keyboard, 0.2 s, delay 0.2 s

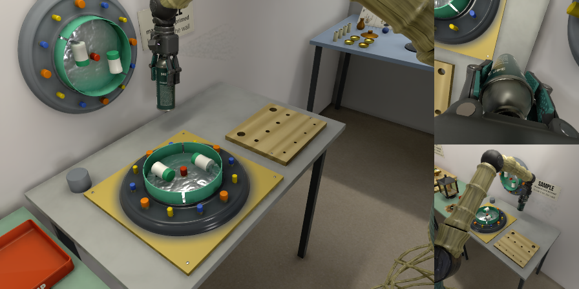R -191 507 1084, -8 99 -11, -77 1 64, 64. Base. Camera 691, -2 59 81, 100 3 0

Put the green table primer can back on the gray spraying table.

> a2 f25 w5 x10
